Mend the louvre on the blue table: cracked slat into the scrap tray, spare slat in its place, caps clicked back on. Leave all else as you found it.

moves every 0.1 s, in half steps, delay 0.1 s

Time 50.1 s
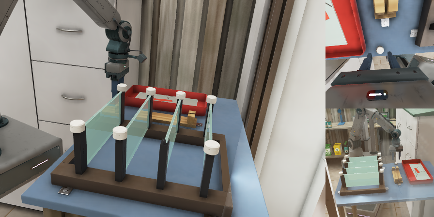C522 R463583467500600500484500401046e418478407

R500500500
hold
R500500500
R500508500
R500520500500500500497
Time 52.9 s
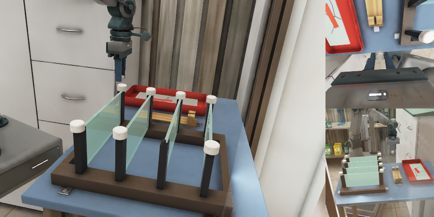C522 R467561457500600500484500401027e410473399

R533442409501500502500
R535452404
R538464401
R539472398
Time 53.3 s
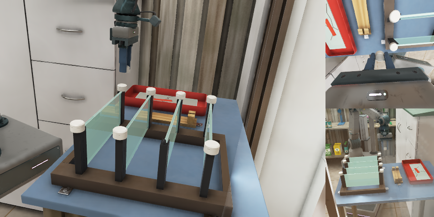C522 R474550438500600500484500401027e403470392

R538482394
R538488392
R538494392
R538498394
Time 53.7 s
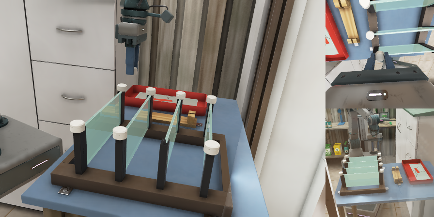C522 R482546417500600500484500401027e401469388

R538502394
R540504394
R539504392
R538506394
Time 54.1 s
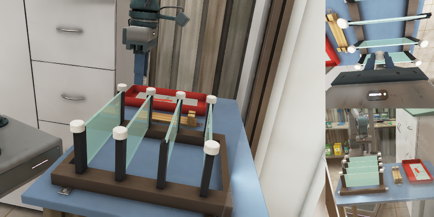C522 R490546395499600500484500401027e405470384

R538508394
R538510394
R538514394
R539518396
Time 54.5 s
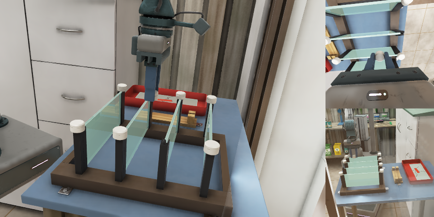C522 R498548373499600500484500401027e412472379

R535528404
R529536416
R518536447
R509532476499500498500
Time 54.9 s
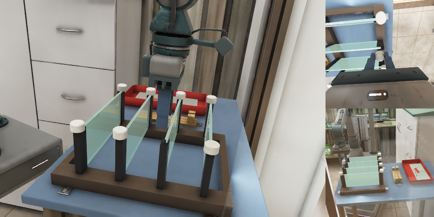C522 R505554355499600500484500401027e421476373

R501520496
hold
hold
hold
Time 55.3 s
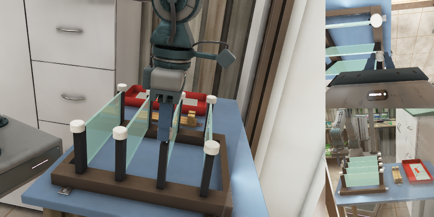C522 R505558353500600500484500401027e422478372

R503506501
R502514499
R500520500
R500522500
R498524501
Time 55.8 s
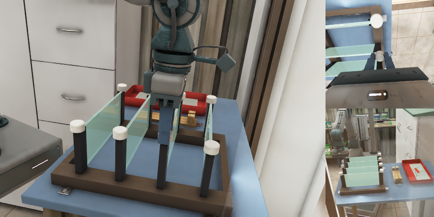C522 R506560353500600500484500401027e423478372

R500524500
R500528500
R500534500
R500534500
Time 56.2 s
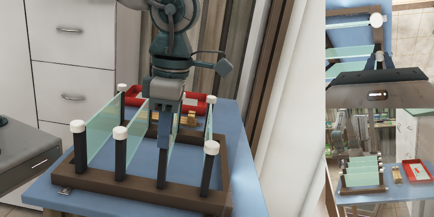C522 R505562353501600499484499401027e424478372

hold
hold
hold
R500518500
R500506500
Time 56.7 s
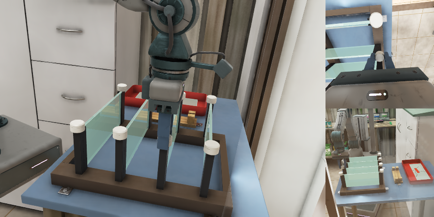C522 R505562353501600499484500401027e424478372

R500498500
R500494500501502502500
R500492500
hold
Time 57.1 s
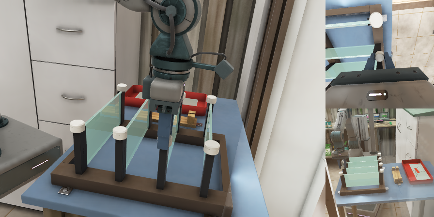C522 R505562353500600500484500401027e423478372

hold
R500496500500500500504
R500498500500500500519
hold
R500500500
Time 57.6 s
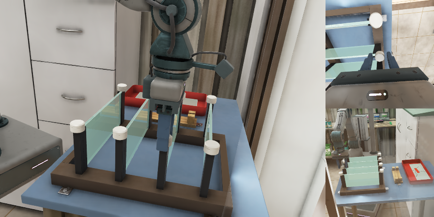C522 R506562353500600499483500401046e423478372

R500490500
R498476501
R498450501
R494426502
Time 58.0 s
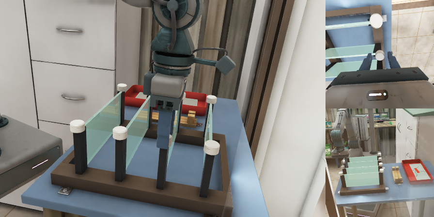C522 R506559353500600500483500401046e423478372

R479412505
R461412511
R446424514
R442440515
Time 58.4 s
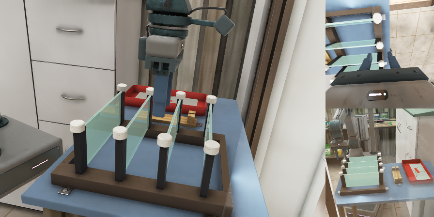C522 R501543354500600500483500401046e416475374

R451462512
R467476509
R485490505
hold
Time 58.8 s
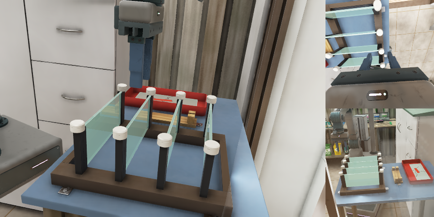C522 R492534357500600499483499401046e406471376

hold
hold
hold
hold
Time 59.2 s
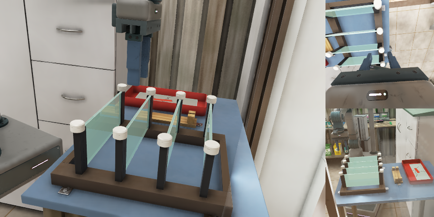C522 R491534357500600500483500401046e406471376

hold
hold
hold
hold
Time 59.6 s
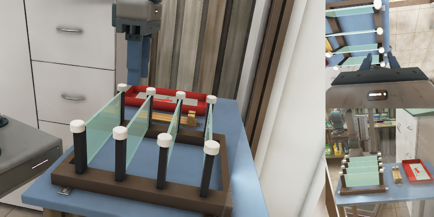C522 R491534357500600500483500401046e406471376

hold
hold
hold
hold
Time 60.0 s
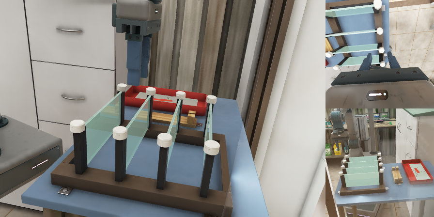C522 R491534357500600500483500401046e406471376

done
